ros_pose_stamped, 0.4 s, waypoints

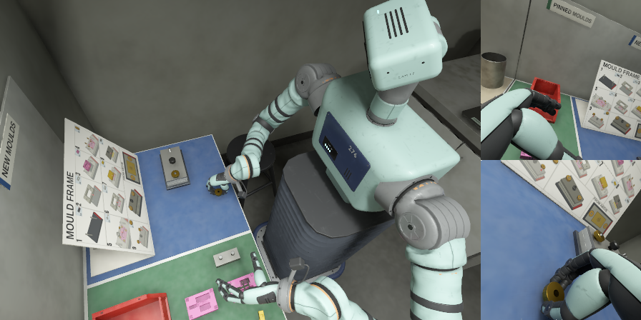R 392 -160 820, 0 0 -100, 87 -49 0, 22, tips 13 20 104, 20 54 106, 6 55 105. L 439 166 1028, 21 -87 -44, -94 -30 15, 81, tips 13 10 103, 18 -89 104, 3 -89 105. Base. Camera 512 307 1682, -23 -54 -81, -94 34 4
right_pose: {position: {x: 0.3922, y: -0.1604, z: 0.8202}, orientation: {x: -0.865, y: -0.503, z: 0.001, w: 0.001}}
right_gripper: {position: 0.0223}
right_thumb: {thumb_x: 0.0126, thumb_y: 0.0196, thumb_z: 0.1044}
right_index: {index_x: 0.0202, index_y: 0.0537, index_z: 0.1057}
right_middle: {middle_x: 0.0058, middle_y: 0.0552, middle_z: 0.1048}
left_pose: {position: {x: 0.4386, y: 0.1655, z: 1.0284}, orientation: {x: 0.709, y: -0.468, z: 0.384, w: 0.362}}
left_gripper: {position: 0.0806}
left_thumb: {thumb_x: 0.0127, thumb_y: 0.0103, thumb_z: 0.1033}
left_index: {index_x: 0.0178, index_y: -0.0890, index_z: 0.1043}
left_middle: {middle_x: 0.0034, middle_y: -0.0895, middle_z: 0.1053}
base: {forward: 0.0000, left: 0.0000, turn_left: 0.000}

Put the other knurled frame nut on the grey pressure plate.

right_pose: {position: {x: 0.4218, y: -0.2076, z: 0.8735}, orientation: {x: -0.815, y: -0.580, z: 0.001, w: 0.000}}
right_gripper: {position: 0.0068}
right_thumb: {thumb_x: 0.0127, thumb_y: 0.0289, thumb_z: 0.1031}
right_index: {index_x: 0.0195, index_y: 0.0478, index_z: 0.1041}
right_middle: {middle_x: 0.0052, middle_y: 0.0511, middle_z: 0.1037}
left_pose: {position: {x: 0.4384, y: 0.1659, z: 1.0284}, orientation: {x: 0.709, y: -0.468, z: 0.384, w: 0.362}}
base: {forward: 0.0001, left: 0.0001, turn_left: 0.000}
